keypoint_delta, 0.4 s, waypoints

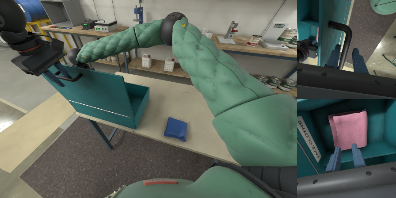R -375 453 541, 0 100 0, 30 0 95, 26. L -321 237 325, 5 99 16, -30 16 -94, 29. Base. Head -12 46. Camera 623, 0 72 69, 100 0 0

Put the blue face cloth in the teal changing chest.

R508459522499499495502499504 L500500500500500500500500500 E500500
